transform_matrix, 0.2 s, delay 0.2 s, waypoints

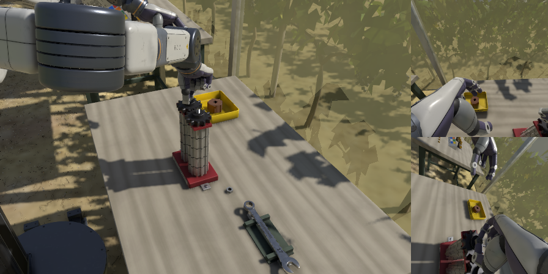R 543 -168 222, 0 0 -100, 62 78 0, 5, tips 18 33 106, 19 60 108, 6 45 63, -10 43 56, -22 42 51. L 575 40 293, 15 -55 -82, -96 -26 0, 69, tips 15 -5 124, 24 -89 126, 6 -89 125, -10 -40 66, -21 -39 59. Base. Camera 274 -877 677, 32 73 -61, 92 -40 1
right matrix: -0.784 0.621 0.000 0.543 0.621 0.784 -0.003 -0.168 -0.002 -0.002 -1.000 0.222; gripper: 0.005; thumb: 0.018 0.033 0.106; index: 0.019 0.060 0.108; middle: 0.006 0.045 0.063; ring: -0.010 0.043 0.056; little: -0.022 0.042 0.051
left matrix: 0.214 -0.965 0.153 0.575 -0.791 -0.263 -0.552 0.040 0.573 -0.003 -0.819 0.293; gripper: 0.069; thumb: 0.015 -0.005 0.124; index: 0.024 -0.089 0.126; middle: 0.006 -0.089 0.125; ring: -0.010 -0.040 0.066; little: -0.021 -0.039 0.059
base: 0.000 0.000 0.000

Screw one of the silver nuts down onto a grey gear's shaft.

right matrix: -0.568 0.823 -0.001 0.542 0.823 0.568 -0.003 -0.168 -0.002 -0.002 -1.000 0.221; gripper: 0.000; thumb: 0.018 0.039 0.103; index: 0.020 0.051 0.104; middle: 0.006 0.045 0.062; little: -0.021 0.041 0.051
left matrix: 0.214 -0.965 0.153 0.576 -0.791 -0.263 -0.552 0.040 0.573 -0.003 -0.820 0.292; index: 0.024 -0.089 0.125; little: -0.021 -0.039 0.058
base: 0.000 0.001 0.000
